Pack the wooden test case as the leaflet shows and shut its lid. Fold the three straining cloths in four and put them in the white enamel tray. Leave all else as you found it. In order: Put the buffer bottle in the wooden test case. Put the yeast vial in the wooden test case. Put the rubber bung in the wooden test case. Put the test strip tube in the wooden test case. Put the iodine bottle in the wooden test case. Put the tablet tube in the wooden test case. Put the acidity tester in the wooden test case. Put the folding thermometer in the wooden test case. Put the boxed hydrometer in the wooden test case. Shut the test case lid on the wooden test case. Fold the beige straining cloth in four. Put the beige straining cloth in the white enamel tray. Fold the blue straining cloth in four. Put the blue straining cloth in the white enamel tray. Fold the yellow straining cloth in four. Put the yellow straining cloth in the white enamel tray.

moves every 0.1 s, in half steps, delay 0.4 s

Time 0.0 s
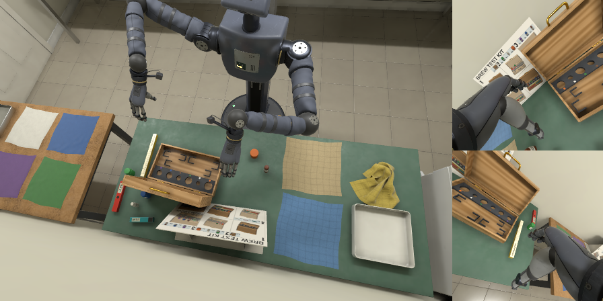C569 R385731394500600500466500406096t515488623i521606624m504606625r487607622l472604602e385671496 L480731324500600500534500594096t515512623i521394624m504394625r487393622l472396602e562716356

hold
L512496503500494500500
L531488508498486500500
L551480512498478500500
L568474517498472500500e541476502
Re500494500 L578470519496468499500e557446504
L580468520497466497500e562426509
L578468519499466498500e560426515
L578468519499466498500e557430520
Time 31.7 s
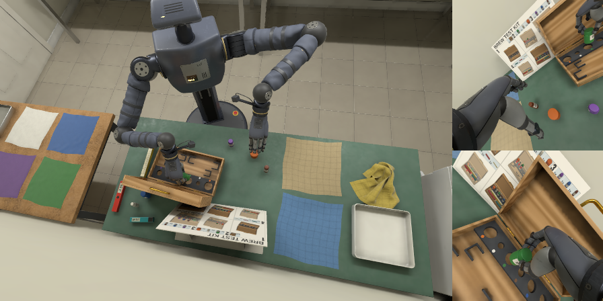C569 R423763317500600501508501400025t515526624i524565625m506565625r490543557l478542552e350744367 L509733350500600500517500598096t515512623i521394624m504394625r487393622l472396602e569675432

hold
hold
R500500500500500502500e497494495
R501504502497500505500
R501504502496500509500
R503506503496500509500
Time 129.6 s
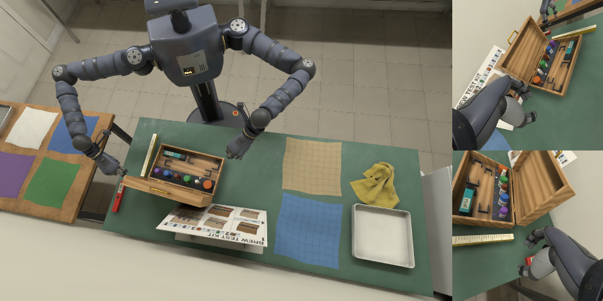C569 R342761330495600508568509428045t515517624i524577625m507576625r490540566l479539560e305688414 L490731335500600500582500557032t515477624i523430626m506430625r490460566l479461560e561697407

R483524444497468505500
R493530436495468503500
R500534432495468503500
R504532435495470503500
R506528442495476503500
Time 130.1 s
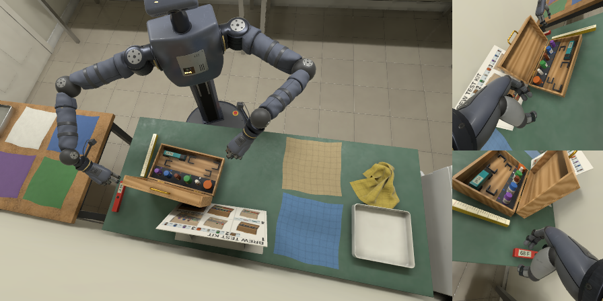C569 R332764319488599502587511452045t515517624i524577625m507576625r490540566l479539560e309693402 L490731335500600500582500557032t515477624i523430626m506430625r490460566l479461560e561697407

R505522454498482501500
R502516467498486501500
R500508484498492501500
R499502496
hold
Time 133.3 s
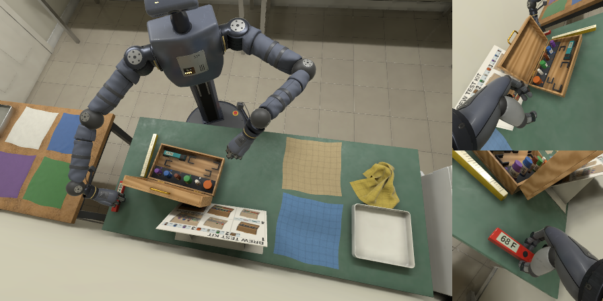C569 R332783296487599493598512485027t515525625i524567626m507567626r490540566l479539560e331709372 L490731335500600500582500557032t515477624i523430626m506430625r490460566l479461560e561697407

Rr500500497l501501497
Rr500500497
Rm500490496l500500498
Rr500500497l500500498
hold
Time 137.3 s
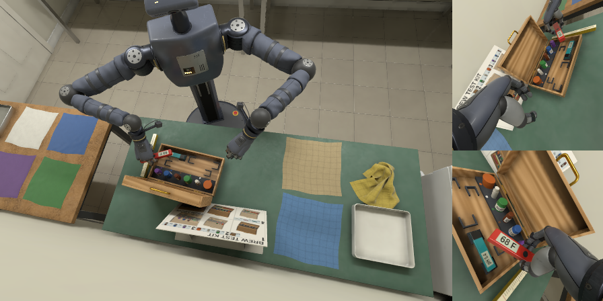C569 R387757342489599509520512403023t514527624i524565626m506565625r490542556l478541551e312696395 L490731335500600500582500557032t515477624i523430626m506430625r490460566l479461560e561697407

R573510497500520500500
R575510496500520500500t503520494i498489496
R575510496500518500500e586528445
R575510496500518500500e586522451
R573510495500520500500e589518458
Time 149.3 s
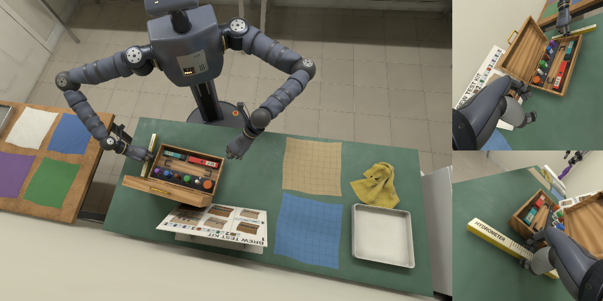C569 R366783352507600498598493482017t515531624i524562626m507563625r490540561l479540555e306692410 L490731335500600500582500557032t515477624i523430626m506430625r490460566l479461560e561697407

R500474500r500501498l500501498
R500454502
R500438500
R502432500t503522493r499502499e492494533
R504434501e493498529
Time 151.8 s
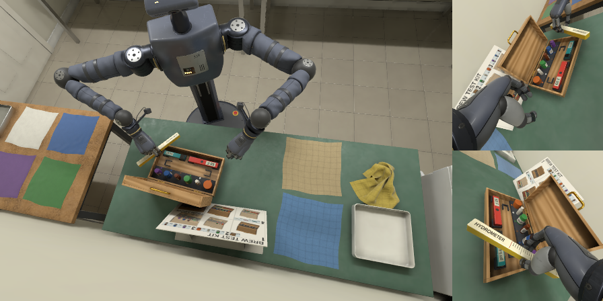C569 R389757350504600494559493419017t515531625i524562626m507563625r490543556l478542551e305690413 L490731335500600500582500557032t515477624i523430626m506430625r490460566l479461560e561697407

R532504487500528500500
R532504485498528500500e534514430
R533502483498528500500
R533502483500528500500
R532504485500528500500
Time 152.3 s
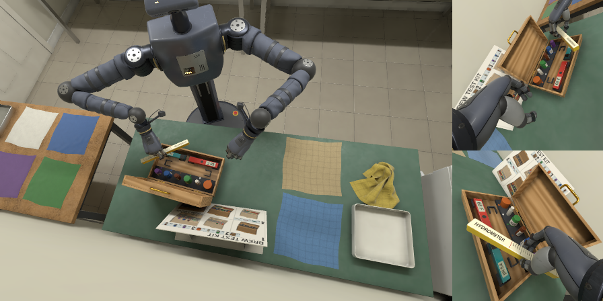C569 R397757347502600494535493406017t515531625i524562626m507563625r490543556l478542551e310695398 L490731335500600500582500557032t515477624i523430626m506430625r490460566l479461560e561697407

R530504485500528502500
R530504485500528502500
R532504485500528500500
R530506485500528500500
R531504483500526500500
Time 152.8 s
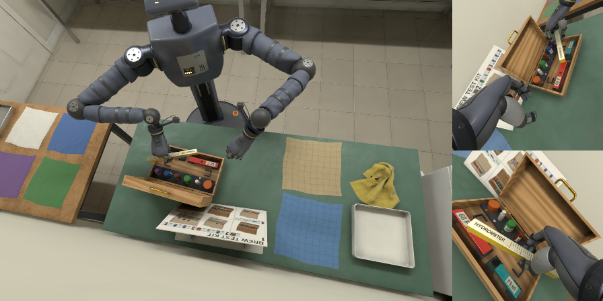C569 R406758342500600492508492401017t515531625i524562626m507563625r490543556l478542551e322699379 L490731335500600500582500557032t515477624i523430626m506430625r490460566l479461560e561697407

R530506485500526500500e559512461
R528512486500528500500e558514465
R521526489500522500500e543520477
R512546493e524528494
R503556495e508526502
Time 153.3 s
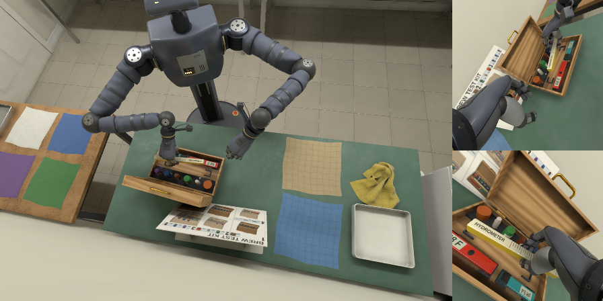C569 R415760338498600493482493402017t515531625i524562626m507563625r490543556l478542551e338705365 L490731335500600500582500557032t515477624i523430626m506430625r490460566l479461560e561697407

R499556498e503524505
R498548500e503520505
R500536498
R500524500
hold
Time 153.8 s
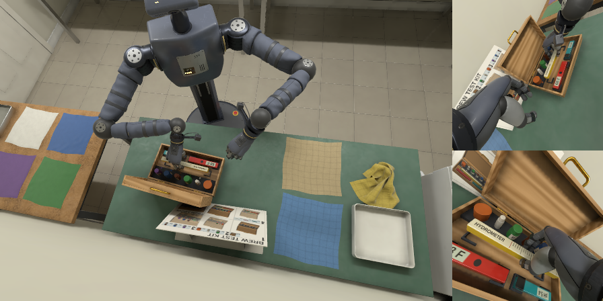C569 R419771335497600493470493405017t515531625i524562626m507563625r490543556l478542551e348711360 L490731335500600500582500557032t515477624i523430626m506430625r490460566l479461560e561697407

Rt504522493
hold
hold
R500500500
R500502500499500498500
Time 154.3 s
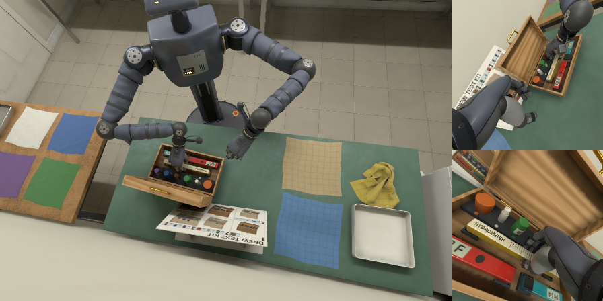C569 R418778335497600493470493405017t515531625i524562626m507563625r490543556l478542551e348715361 L490731335500600500582500557032t515477624i523430626m506430625r490460566l479461560e561697407

hold
R500502500499500498500
hold
hold
hold
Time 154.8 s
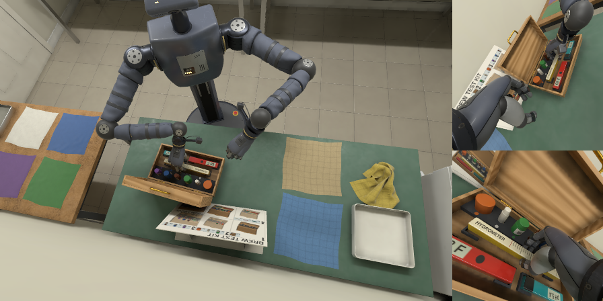C569 R418778335498600493470492405017t516531625i524562626m507562625r490543556l478542551e348715361 L490731335500600500582500557032t515477624i523430626m506430625r490460566l479461560e561697407

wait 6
R500500500500498498500
R498500500500494498500
hold
R500500502500498498500
hold
hold
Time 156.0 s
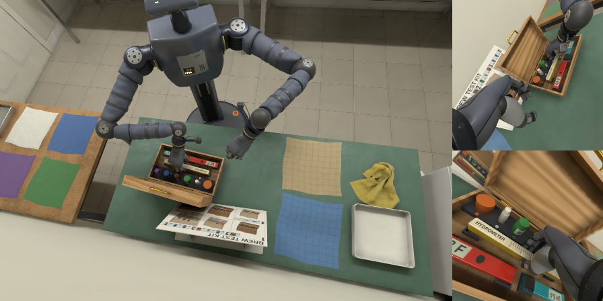C569 R419778335500600492471493405017t516531625i524562626m507562625r490543556l478542551e347715361 L490731335500600500582500557032t515477624i523430626m506430625r490460566l479461560e561697407

hold
R500500498500500502500
hold
R502500499500500502500t502522493m499492497
R502502500
hold
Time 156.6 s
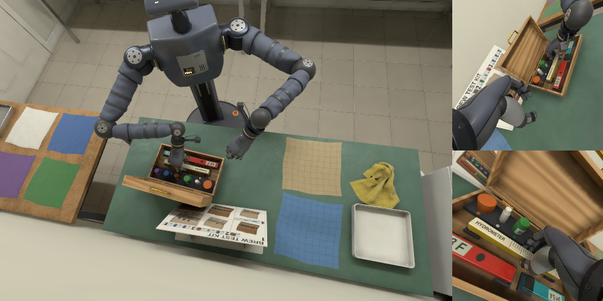C569 R418779335501600493473493404017t516531625i524562626m507562625r490543556l478542551e346715362 L490731335500600500582500557032t515477624i523430626m506430625r490460566l479461560e561697407

R500504500
R500504500
R500504500
hold
R500502500
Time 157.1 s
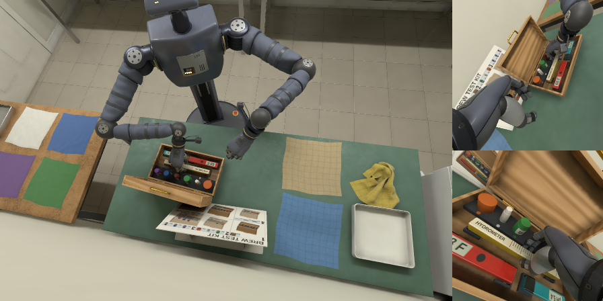C569 R419779335499600492473493404017t515531625i524562626m506562625r490543556l478542551e347715362 L490731335500600500582500557032t515477624i523430626m506430625r490460566l479461560e561697407

R500504502
R500504502
R500502500
hold
hold
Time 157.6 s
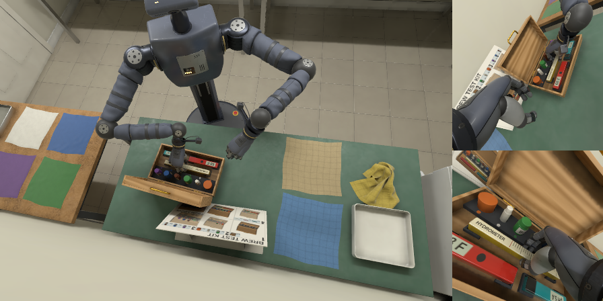C569 R419780335499600492473492404017t515531625i523562626m506562625r490543556l478542551e347715362 L490731335500600500582500557032t515477624i523430626m506430625r490460566l479461560e561697407

hold
R500502500
hold
R500502500
R500504500
hold
R500502502
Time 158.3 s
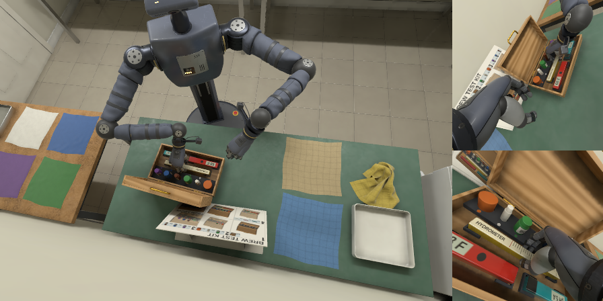C569 R419781335500600492473492404017t515531625i523562626m506562625r490543556l478542551e347716362 L490731335500600500582500557032t515477624i523430626m506430625r490460566l479461560e561697407

hold
hold
Rt500511497i499493498m500496499
Rt500499500i500499500m500499500
Rt500498500i500501500m500501500
Rt500498500i500503500m500503500
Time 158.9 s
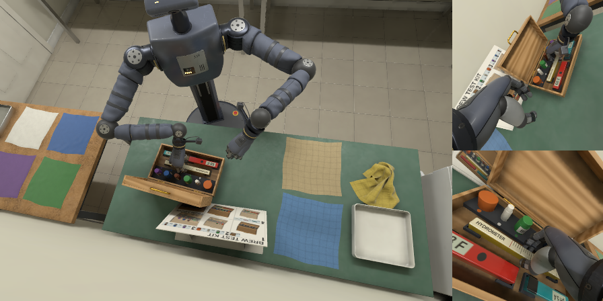C569 R419781335500600492473492404018t515530625i524563626m506563626r490543556l478542551e347716362 L490731335500600500582500557032t515477624i523430626m506430625r490460566l479461560e561697407

Rt500497500i500504500m500504500
Rt500496500i500506500m500505500r500499502l500499501
Ri500503499m500503499r501496504l501498505
Rr500499505l500499504
Rm500501500r500499503l500499503
Rt500499500r500501504l501499504
Rl501499504
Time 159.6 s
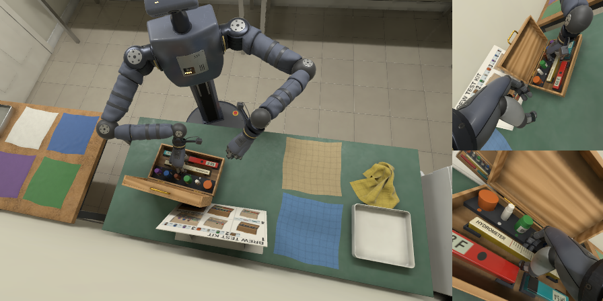C569 R419782335500600492473493404027t515526625i524569626m506568626r490542557l478541551e347716362 L490731335500600500582500557032t515477624i523430626m506430625r490460566l479461560e561697407

Rr500501503
Rr500500502
Rt500499499l500500501
Rr500499501
Rm500501501r500499501
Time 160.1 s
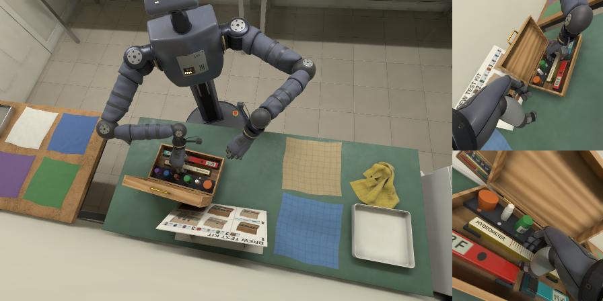C569 R419781335500600492473492404028t515526625i524569625m506568625r490541563l479539558e347716362 L490731335500600500582500557032t515477624i523430626m506430625r490460566l479461560e561697407

hold
R500488500t500503500i500498500m500499500 L491496496500498500500t500501500i500499500m500499500
R500468500t501508499i499495499m500496498r500500498l501501498 L476488488498494501500
R498444500t501513497i499493498m500493497r500500497e496468493 L458480479497488503500
R496422501t500497501i500502500m500502500r500500501l500500501 L441472473497484503500
R485422502502500500500m500504502 L433468469495482503500
R466438504504500499500 L430468468495482505500
R446458509509500498500 L430468466495482505500
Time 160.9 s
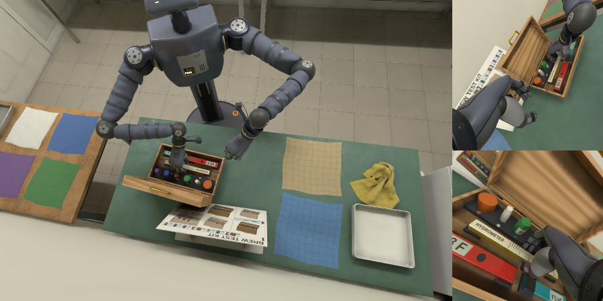C569 R419778335500600492473493404023t515529623i523566625m506567625r490540565l479539559e347715362 L488730334499600499581501559033t515477624i523429626m506429625r490460566l479461560e560696405

R425476512511502498500 L430470466495482505500e454476460
R413488512513502497500 L430472468495482505500e451476463
R408494513513502497500 L430474468495482505500e445478462
R408494515513500497500 L430478466495482503500
R408492515513500497500 L430480464495482503500
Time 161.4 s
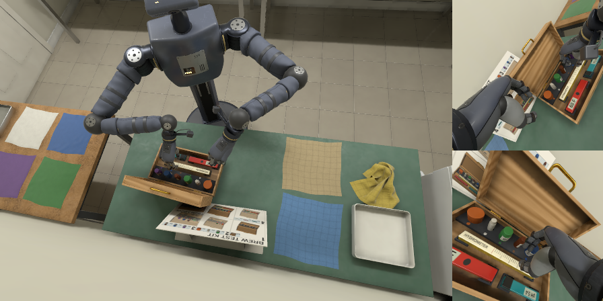C569 R412761336500600496473496404027t515526624i523568625m506568626r490540566l479539560e338705365 L470722325496600495570506571033t515478624i523429626m506429625r490460566l479461560e549692394

R408496515513502497500 L428484466493482502500
R408496515515502498500 L428486466493482502500
R408494513513502497500 L426488465495484503500
R406494512 L427490463496484501500e417480476
R406494512502502500500 L429490464496482501500e416476481
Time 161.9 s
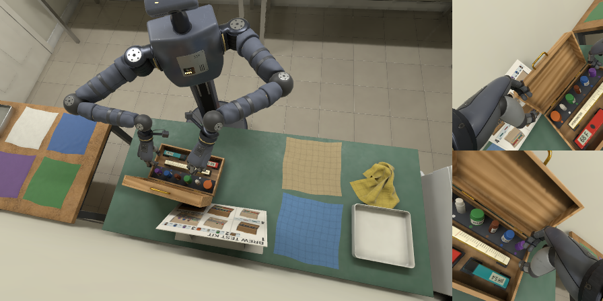C569 R387758340503600508472508405028t515526624i523568625m506568626r490540566l479539560e316697387 L450715316493599491556512582033t515478624i523429626m506429625r490460566l479461560e533686383

R406494512500504500500 L426488465493482502500e413468487
R407494510500504500500 L426488465493482502500e413470495
R407494510500504500500e492488574 L428488466493482502500e404482497
R413496510500504500500e496494565 L440500469495486503500e414496499
R424496508 L457520473498490501500
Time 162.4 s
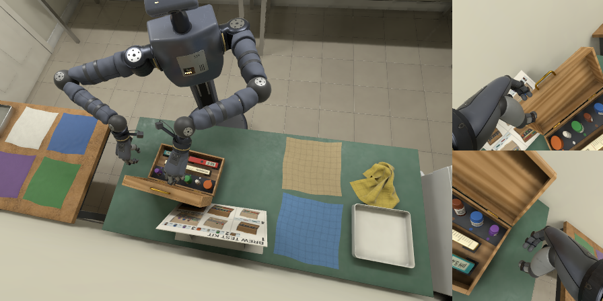C569 R361757344505598516470517406028t515526624i523568625m506568626r490540566l479539560e305690413 L429712305494599485542516590033t515478624i523429626m506429625r490460566l479461560e511681376

R438496508500502500500 L474530479
R453494505 L487532486
R470496503500502502500 L496524493498500501500
L499512498
hold
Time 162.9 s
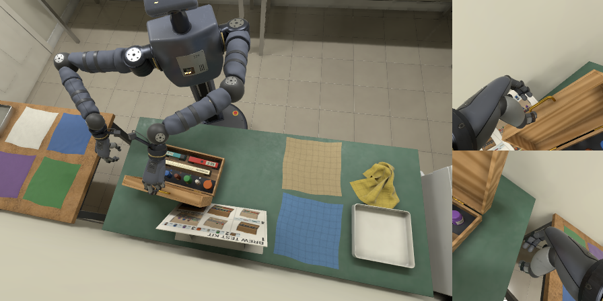C569 R336756347506598516467517407028t515526624i523568625m506568626r490540566l479539560e304686432 L412712296495598481528520594033t515478624i523429626m506429625r490460566l479461560e487678376

hold
hold
hold
L500512498t500495500i500505500m500505500
L499524494
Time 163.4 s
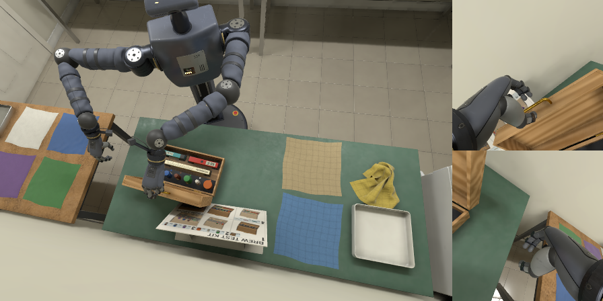C569 R329755348506599516466517408028t515526624i523568625m506568626r490540566l479539560e304685436 L410717294494598480528521594033t515478624i523429626m506429625r490460566l479461560e484681376

R500500500 L499530494t500498500i500502500m500501500
L499528494t501493499i500503499m500503499r500500499l500500499
L501516496t500498500m500502500r499500500l501500500
Lt501494499i500504499m500504499r500500499l500500499
Lt500502500i500499500m500499500r500500501l500500501
Li500498501
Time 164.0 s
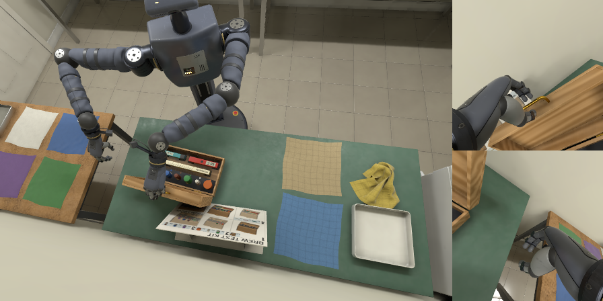C569 R329755348506599516466517408028t515526624i523568625m506568626r490540566l479539560e304685436 L409722293494598480528521594026t515474624i523433626m506433625r490460566l479461560e484684375

Lt499499501i500502501m500503501
hold
Lt500496500i500506500m500505500
Lt500495500i500506500m500506500
Lt500495500i500506500m500505500
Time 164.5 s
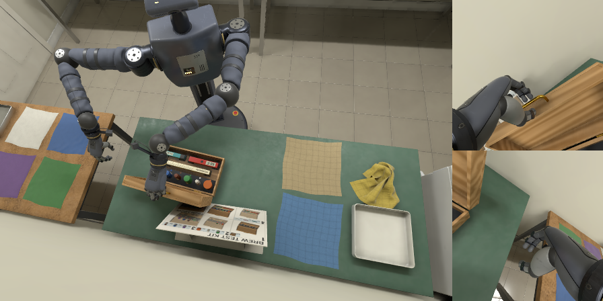C569 R329755348506599516466517408028t515526624i523568625m506568626r490540566l479539560e304685436 L409724293494598480528521594022t515471624i523434625m506434625r490460566l478461560e483685375

Lt500496500i500506500m500505500
Lt500495500i500506500m500506500
Lt500495500i500501500m500506500
Lt500498500i500502499m500501499
Lt500495498i499505498m500502498r500500499l500500499
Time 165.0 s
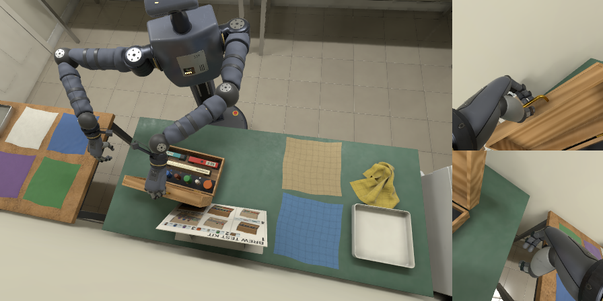C569 R329755348506599516466517408028t515526624i523568625m506568626r490540566l479539560e304685436 L410724293494598480528521594007t515465625i524443626m506443626r490460566l478461560e483685375

Lt501490496i498508497m500504497r500500497l501500497
Lt501487495i498509497m500506497
Lr500500497l501499497
Lr500500497l501500497
Lr500500497l501500498
L501494502r500500497l500500498
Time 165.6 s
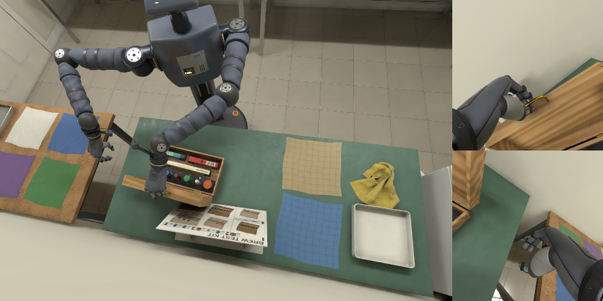C569 R329755348506599516466517408028t515526624i523568625m506568626r490540566l479539560e304685436 L410724293494598480528521594000t515461624i524447626m506447625r490460565l479461559e483685375

L501492502
Lr500499497l500500498
hold
Lr500499498l500499498
hold
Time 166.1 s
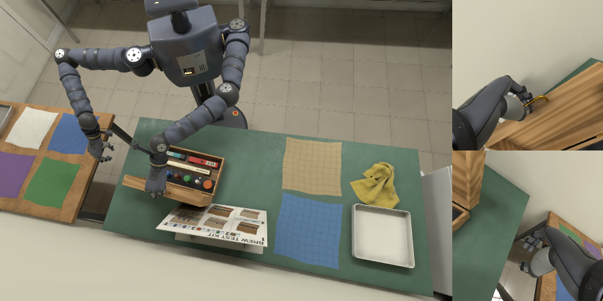C569 R329755348506599516466517408028t515526624i523568625m506568626r490540566l479539560e304685436 L410724293494598480528521594000t515461624i524447626m506447625r490460560l479461554e483685375

L501492506
L504490516498500501500t502487496r499499499l500499499
L508488527496500501500
L509486537493500502500e544480498
L512488544493500502500t502487495i498506498r500499499l500499500e548482499
L513486548493500502500
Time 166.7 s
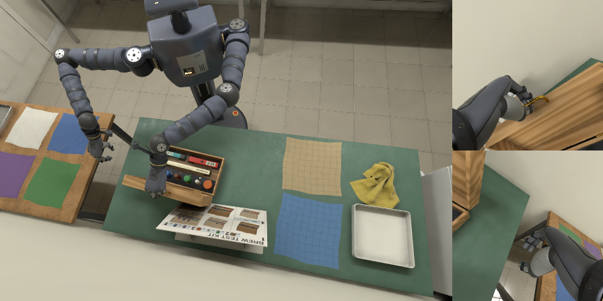C569 R329755348506599516466517408028t515526624i523568625m506568626r490540566l479539560e304685436 L410724293494598480528521594000t515461624i524448626m506448625r490459557l478460552e484685375

L513486548494500501500
L513490547494500501500
L513492547493500502500
L513492547493500502500
L513494547493500502500
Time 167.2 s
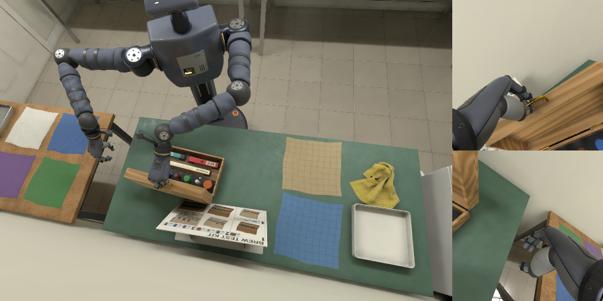C569 R329755348506599516466517408028t515526624i523568625m506568626r490540566l479539560e304685436 L412722303492596474527527592000t515462624i523448626m506448625r490457556l478458551e496682375

L513498548493500502500e528500503
Re500502500 L513502548494500501500e524496504
L513502547494500501500e524502504
L513504547494500501500e522506503
L513506547493500502500e522506503
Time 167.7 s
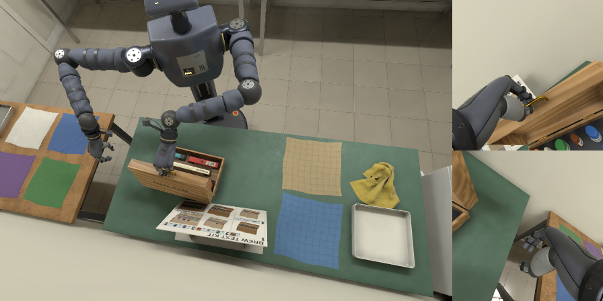C569 R329755347506599516466517408028t515526624i523568625m506568626r490540566l479539560e304685436 L416722314490594467526534590000t515462624i523448626m506447625r490457556l478458551e505682375

L513510547493500502500e520508503
Re500504500 L513512547493500502500e514506503
L513514547494500501500e512506503
L512516544494500501500e510512502
L512516542493500502500e508516502
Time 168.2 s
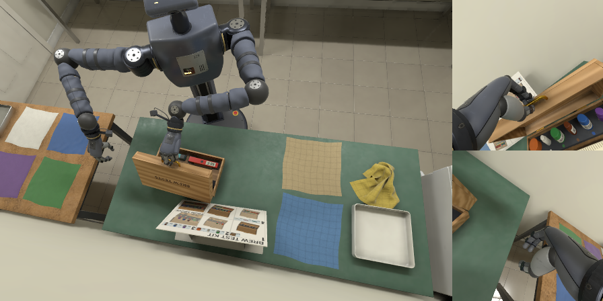C569 R329755347506599516466517408028t515526624i523568625m506568626r490540566l479539560e304685436 L419725326489591461525541588000t515462624i523447626m506447625r490457556l478458551e512684376

L512520542494502501500e508518502
L510522542494502501500e504520501
L512524542493500502500e504520499
L511526540493500502500e504518501
Re500502498 L511528538494500501500e500524500
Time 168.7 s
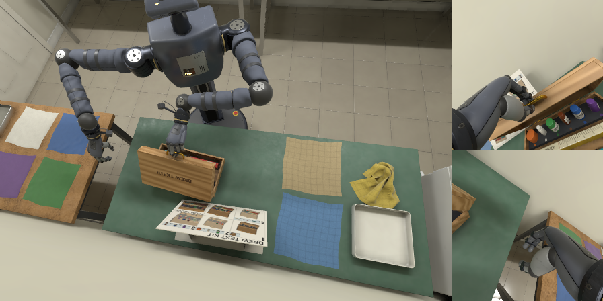C569 R329755347506599516466517408028t515526624i523568625m506568626r490540566l479539560e304686436 L422730336487588455524547585000t516462624i523447626m507447625r490457556l478458551e515687377

L511530538494500501500e498528501
L510532535494500501500t500486495e496526501
L510534535494500501500e498530501
L508536533493500502500e493534502
L509538531493500502500e495532503
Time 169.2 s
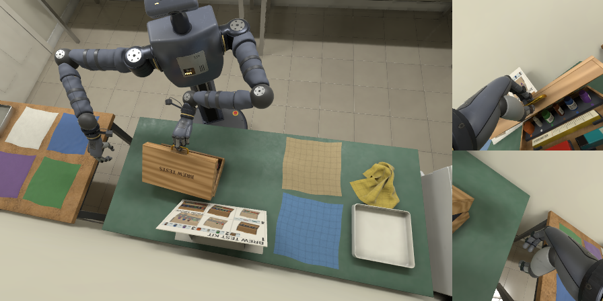C569 R329755347506599516466517408028t515526624i523568625m506568626r490540566l479539560e304686436 L425737346485584449524554581000t516462624i523447626m507447625r490457556l478458551e517694377

L509540531494500501500e495540505
L507540529494500501500e502554511
L508542527494500501500e506564516
L508542525494500501500e511568521
L507544522494500501500e512570526
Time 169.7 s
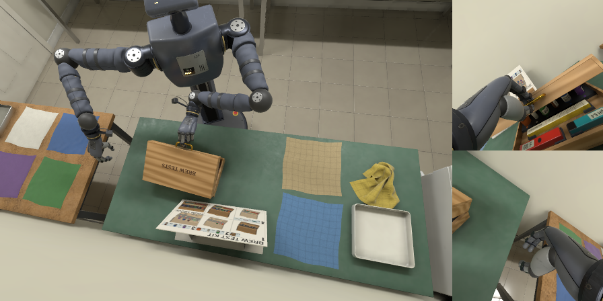C569 R329755348506599516466517408028t515526624i523568625m506568626r490540566l479539560e304685436 L427747353483580443522560577000t515461624i523447626m507447625r490457556l478458551e516702378

L505544520494500501500e511568530
L506540518496500501500e511562531
L504534516496502499500e512550528
L503528511496502499500e507536522
L502520509498500500500e504526517
